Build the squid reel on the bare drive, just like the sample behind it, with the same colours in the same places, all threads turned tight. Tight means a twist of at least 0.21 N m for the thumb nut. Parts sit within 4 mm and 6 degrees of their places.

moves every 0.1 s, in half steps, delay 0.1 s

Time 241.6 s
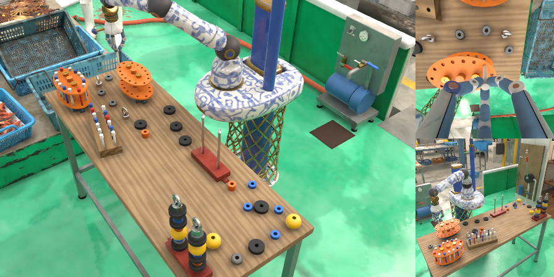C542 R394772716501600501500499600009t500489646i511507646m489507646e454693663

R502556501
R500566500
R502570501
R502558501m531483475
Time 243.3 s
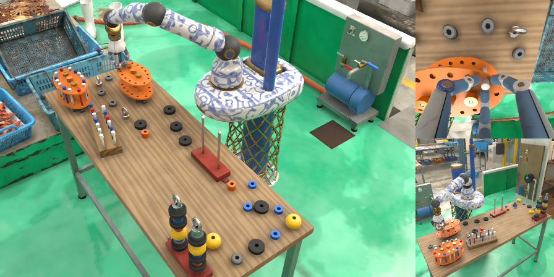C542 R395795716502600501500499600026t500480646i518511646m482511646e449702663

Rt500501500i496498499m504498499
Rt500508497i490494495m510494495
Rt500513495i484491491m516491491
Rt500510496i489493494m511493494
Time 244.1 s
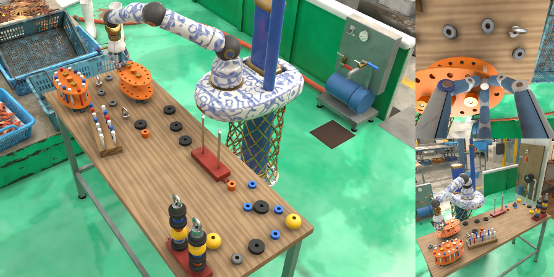C542 R395795716502600501500499600022t500480645i517509645m484509646e449702663

R500500500t500496501i501501500m499501500
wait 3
Rm501499500
hold
hold
R500484500
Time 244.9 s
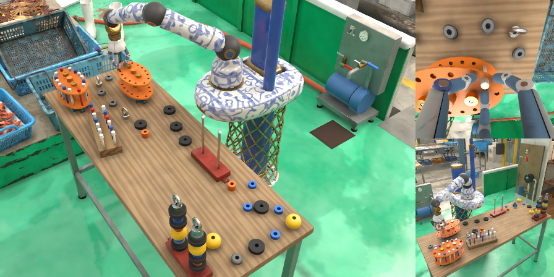C542 R395794716502600501500499600035t500474647i522513647m478513647e449702663

R498466495t500502500i498499500m503498499
R491454476500502500500t500504499i496498499m505497498
R484454452499504502500t500512495i486492494m514492493
R472474427499506502500t500501500i499499500m501500500
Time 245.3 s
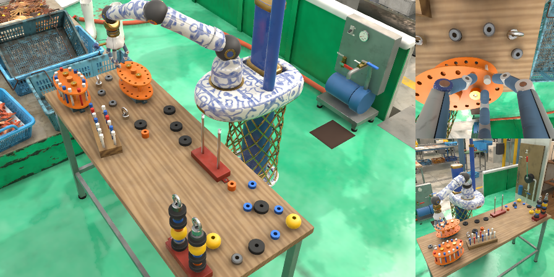C542 R394788713502600501501499600029t500476646i520512646m482511646e450700662

R468498408499508502500t500507498i492495497m507496497
R465510400500508500500t500497502i505503503m494503503e499516447
R465510400498508499500t500502499i497498499m503498499e501520448
R465506400497508501500t500496502i505503503m495503503e498520454
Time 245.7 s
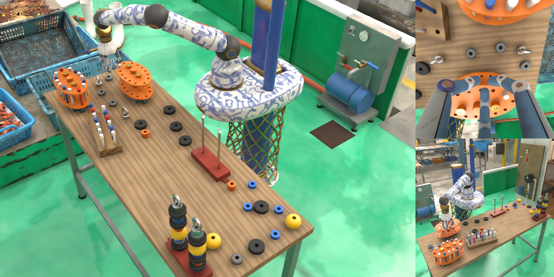C542 R387787694501600501506499600019t500481645i515509645m486508644e452699653

R464506402499510502500t500498501
R465506400499510502500
R465506400500508500500i502501500
R466504401498508499500
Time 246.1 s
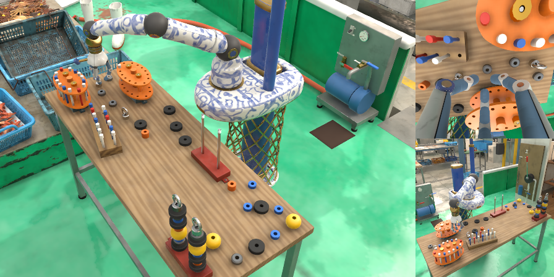C542 R379788673500600501513499599025t500479646i518510647m482510647e451704643

R466508401497508501500
R469516410497508501500
R472526423500506500500
R482534451
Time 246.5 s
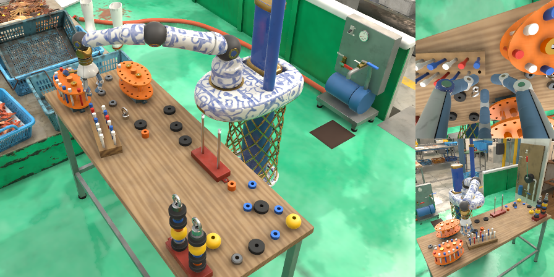C542 R372790654501600501519499598026t500479646i519511646m482510647e450711638

R492534479
R500522496
R500508500
R500500500
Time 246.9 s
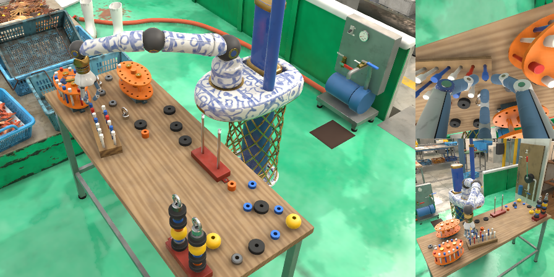C542 R371796649501600501520499598026t500479646i519511646m482510647e449716636

hold
hold
hold
R499514502t500501499i498499499m502499499
R498530504t500505498i494496497m507496497
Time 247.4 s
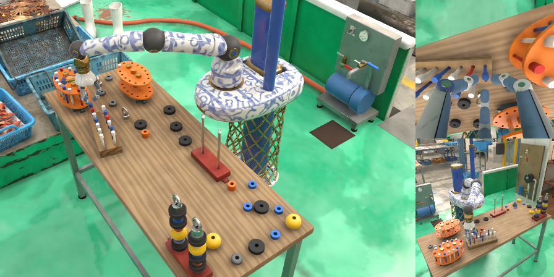C542 R371796649501600501520499598026t500479646i519511646m482510647e449716636

R498536504t500501500i498499500m502499500
R499532502t500504499i495497498m506497498
R500520500t500507497i491495495m509495495
Rt500498501i502501501m497502501
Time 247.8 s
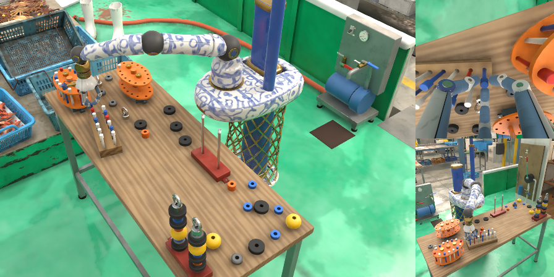C542 R370803650501600501520499598016t500482645i514508645m487508645e447720636

Ri505503503
Rt500499501i501501501m500500501
Rt500512494i485492491m516491491
Rt500523488i473484481m528484481
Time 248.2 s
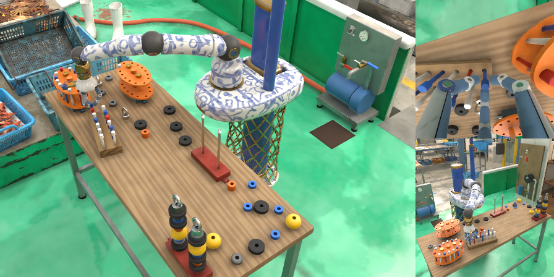C542 R370803650501600501519499598021t500481646i516509646m485509646e447720636

Rt500497501i504502502m497502502
Rt500506498i493496497m508495496
Rt500516492i481489488m519489487
Rt500523486i473484479m527484478
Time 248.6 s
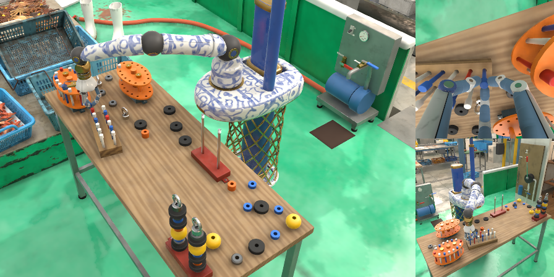C542 R370803650501600501519499598011t500485645i512507644m490506644e447720636

hold
Rm525485479
Ri475485480
hold
R500496500
R500482500
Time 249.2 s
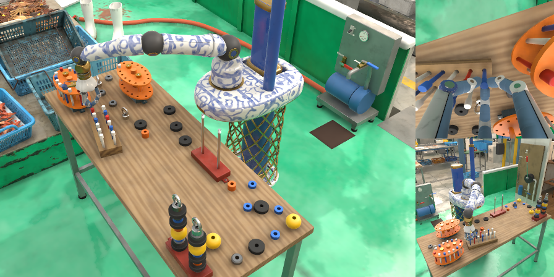C542 R370803650501600501519499598009t500486644i510507644m491506644e447720636

R502464501
R502438505e509474499
R505422513500496500500
R518426540500484500500
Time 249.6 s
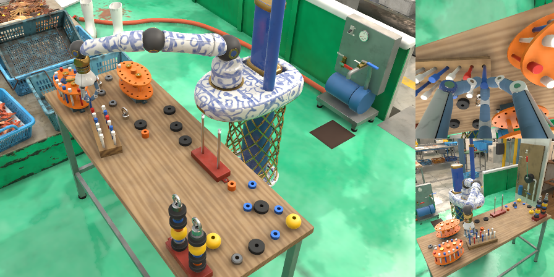C542 R371794650500600501519499598009t500486644i510507644m491506644e448716636

R531442570500474500500
R537452586500466500500
R538458588501464498500
R540460589501464498500
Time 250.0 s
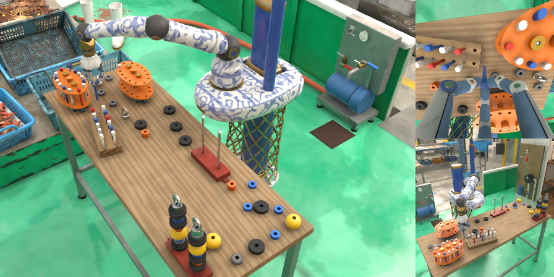C542 R377782664500600500499500600009t500486644i510507644m491506644e452704640

R539460591501466498500
R539458591501466498500
R539458591501464498500e515464537
R540458589501464498500e517466538
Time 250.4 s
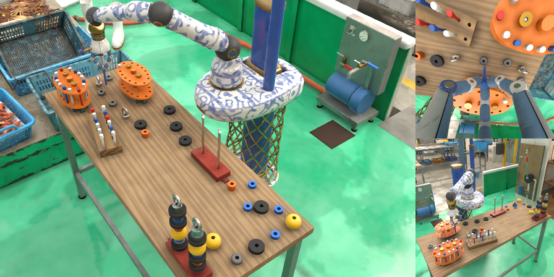C542 R385774683500600500474500597009t500486644i510507644m491506644e456694648

R539458586500466500500e518468540
R539462586500466500500i476484480m524484479
R536468579501468498500
R526488557503478499500
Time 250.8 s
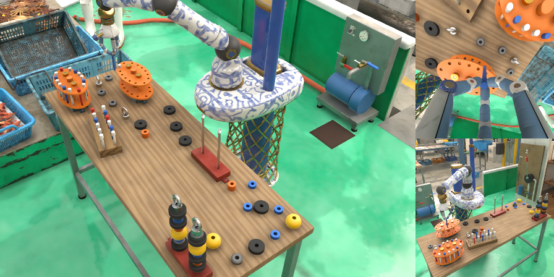C542 R394766701500600499451500587009t500486644i511506644m491505644e460687656

R515506535503486499500
R506510516
R501504507
hold
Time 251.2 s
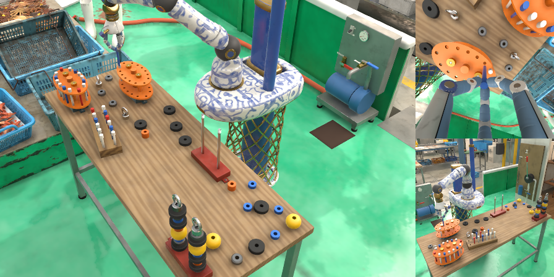C542 R397766708501600500443500582009t500486644i511506643m491505644e460686661

hold
hold
R499516502496500498500
R497532503494500498500
R496538505
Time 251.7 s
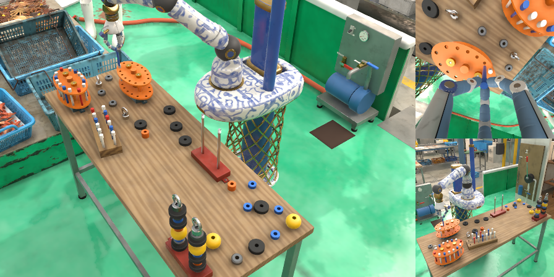C542 R397767708501600500443501582009t500486644i511506643m491505644e460687661

R499538502498500499500
R502546501
R502556501
R502568501
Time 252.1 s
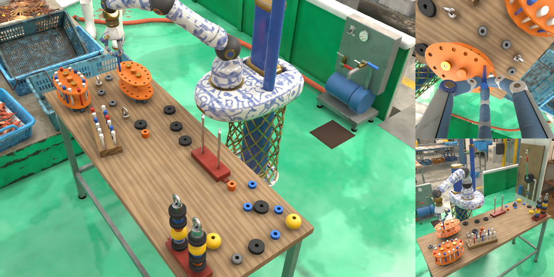C542 R396776708502600498443503582009t500486644i511506643m491505644e457690663

R502570501
R502558501
R502544501
R501532498
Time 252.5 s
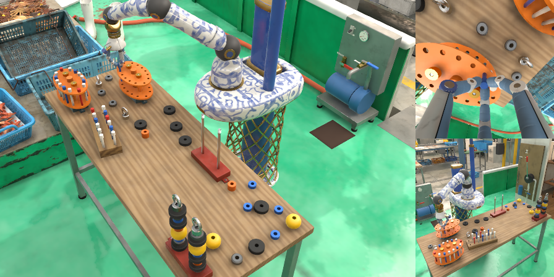C542 R396789708502600498443503582009t500486644i511506643m491505644e453695663

R500524500t500516491i481487486m519487486
R502512501t500506497i493495496m507495496
R502504501t500499500i501500500m500501500
Rt500499500i501501500m499501500
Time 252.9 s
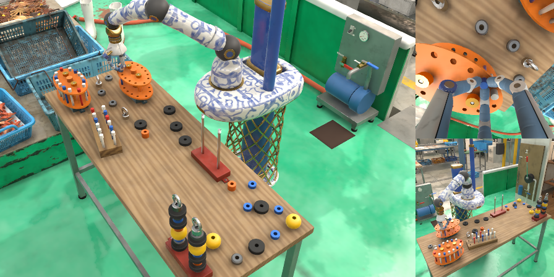C542 R396795708502600498443503582009t500485644i511506644m491505644e452697663

Rt500499500i501501500m499501500
hold
Rm499500500
Rt500500499
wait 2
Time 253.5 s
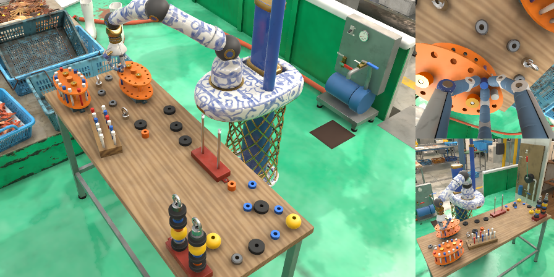C542 R397795708502600498443503582014t500483644i513508644m489507644e452697663

Ri500500499
Rt500498500i502501499m498501499
Rt500494502i506504501m493504501
Rt500493502i507504502m492505502
Rt500495502i506503503m493504503
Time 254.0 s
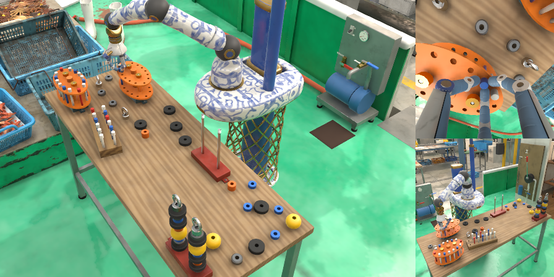C542 R397795708502600498443503582019t500481644i515509644m487508644e452697663

Ri504502502m495503502
Rm496502501
Rm496502501
Rm496502501
Rm496502501
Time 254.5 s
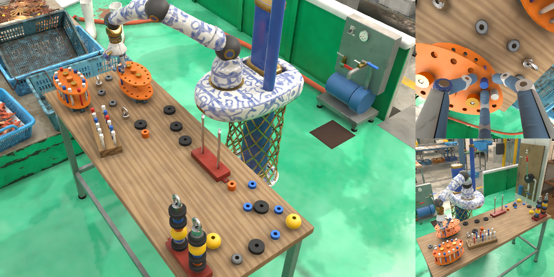C542 R397795708502600498443503582032t500475646i521512646m479512646e452697663

hold
Rm496502501
R500498500
R500482500
R498466495t500502500i498499500m501499501
R494454473500494500500t500503500m504498500e514482478
R491454446502486501500m505497499
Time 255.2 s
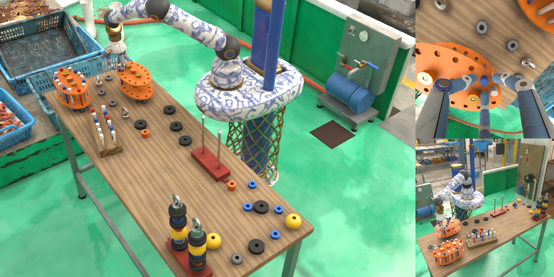C542 R396791708502600498443503582034t500476646i521512646m476514647e453695663

R487476418503478503500t500505499i493496498m507496497
R484500402503474503500t500501500i499500500m502499500
R482514394502474501500t500504499i495497498m505497498
R482514394500474500500t500498501i502501501m499501501
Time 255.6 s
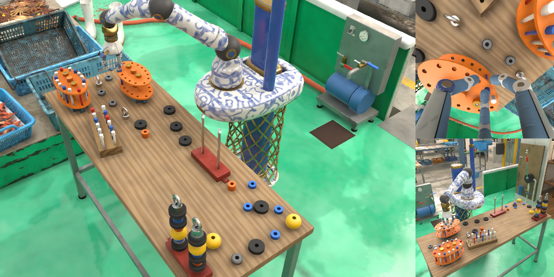C542 R394786693500600500432500574023t500480646i516509646m483510645e457691654

R482514394500472500500
R482512394500472500500
R483514393500472500500t500499500
R482512394500474500500
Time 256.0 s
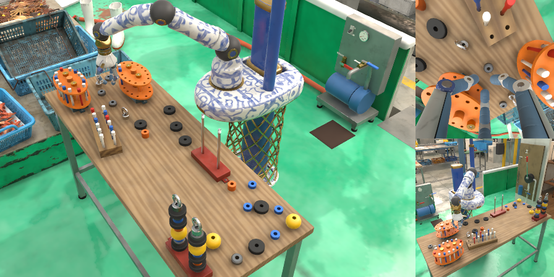C542 R390789671500600501419500559025t500479647i518510646m482511646e458692645

R484514400498474499500
R485518409498476499500
R489524434499482502500
R494526463499490502500
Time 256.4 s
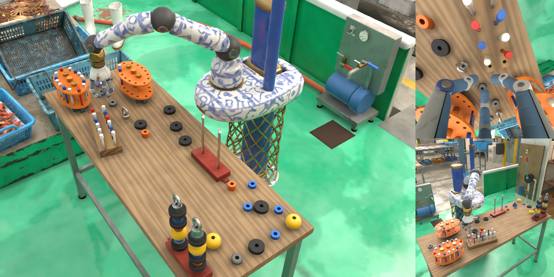C542 R386792650501600501410501543026t500478647i518510646m482511646e459696637

R497518486
R500508496
hold
hold
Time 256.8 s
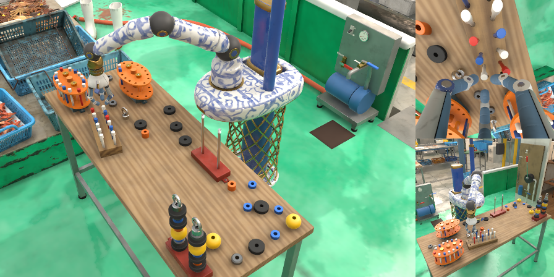C542 R385796645500600500408500539026t500478647i518510646m482511646e458699635

hold
R502514501t500502500i499500500m501499500
R503528499t500503499i496498499m504498499e493516491
R503536499t500501500i499500500m501499500
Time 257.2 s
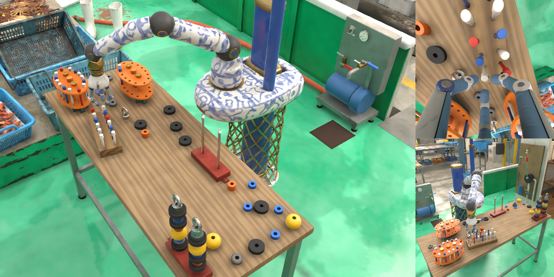C542 R386798645500600500408500539025t500479647i518510646m482511646e458699635

R501534498
R500520500
hold
R502500501
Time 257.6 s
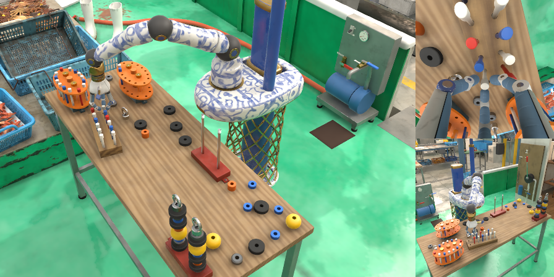C542 R386803645500600500408500539023t500480646i517510646m483510646e456702634

Rt500502500i498499500m502499500
Rt500505500i497498500m504498500
Ri496497500
Rt500505500i496497500m504498500
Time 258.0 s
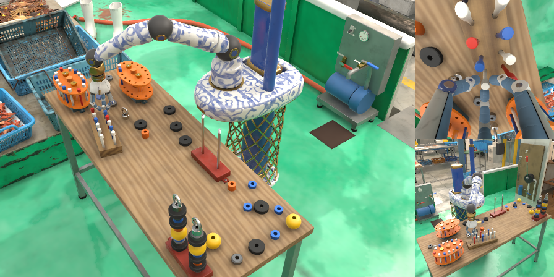C542 R386804645500600500408500539018t500483647i515509646m485509646e456702634

Rt500505500i496498500m504498500
Rt500505500i496498500m504498500
Rt500505497i493496496m506496496
Rt500514491i481488487m519489487
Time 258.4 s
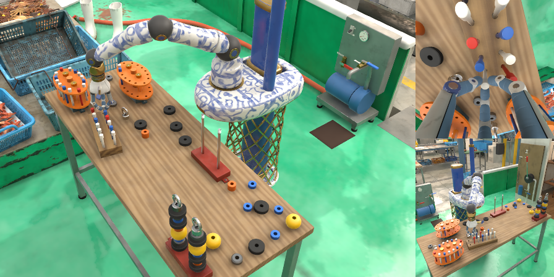C542 R386803645500600500408500539012t500487647i513508647m488508647e456702634

Rt500523485i471483476m529483476
Rt500525483i469482474m531482474
Rt500524484m530483475
Ri470483475
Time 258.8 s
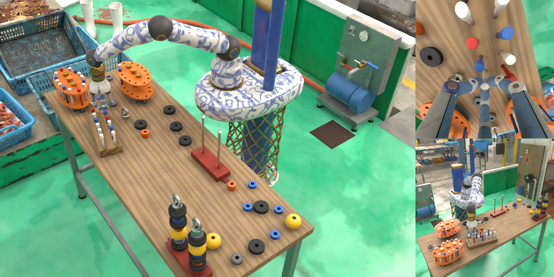C542 R386803645500600500408500539009t500488645i511506645m489507645e456702634

hold
hold
R500480500
R500458500
R502430505500502500500
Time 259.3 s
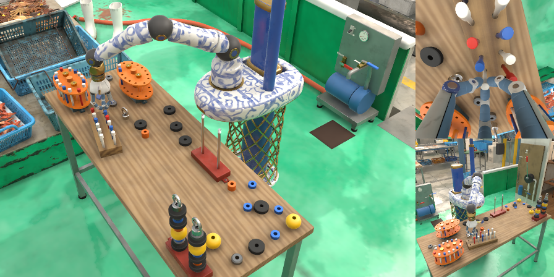C542 R386802645500600500408500539009t500488645i511507645m489507645e457701634

R504414517500506500500
R510420548500516500500
R518438580501524498500
R524450597499530497500
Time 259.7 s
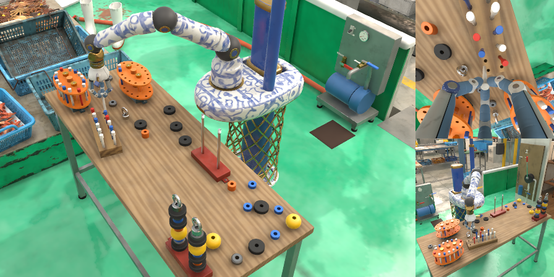C542 R387787649500600500410500544009t500488645i511507645m489507645e461693637

R525454600500532500500
R525456600500534500500
R525456600501534498500
R524454602501532498500e506484531
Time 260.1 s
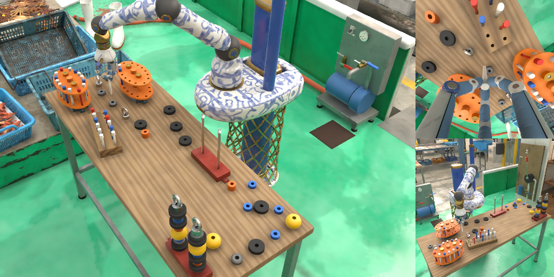C542 R392778667500600500420500560009t500488645i511507645m489507645e464686644

R525454600502532501500
R524454595502530501500
R523458588501528498500
R515480565501522498500
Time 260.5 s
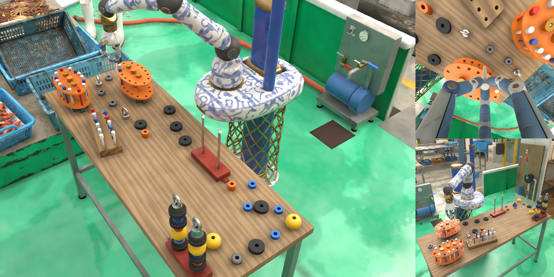C542 R398768690500600500439500579009t500488645i511507645m489507645e465682652

R509504541500514500500
R504510517
R501506507
R502502501503500499500
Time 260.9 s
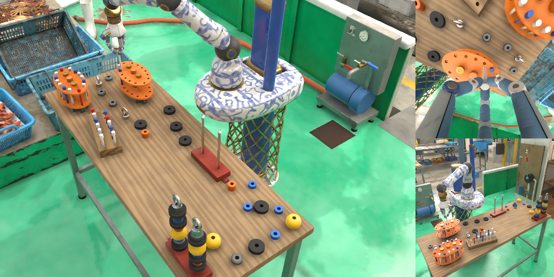C542 R400766700500600500448500585009t500488645i511507645m489507645e464682656

hold
R501498498500500500500
R500498500
hold
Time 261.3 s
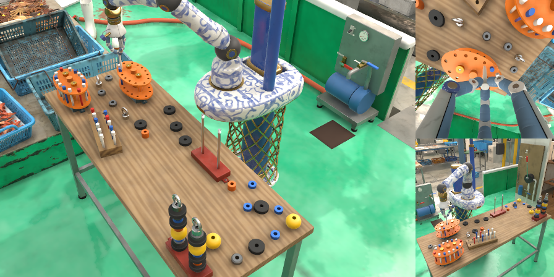C542 R400766700501600500448500585009t500488645i511507645m489507645e464682655

hold
R498516499
R496530498
R497538497
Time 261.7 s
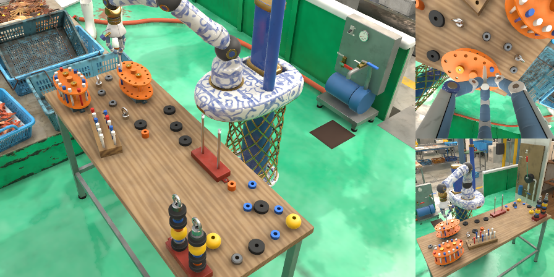C542 R400767700500600500448500585009t500488645i511507645m489507645e464683656

R499540497
R502546501
R502554501
R502564501
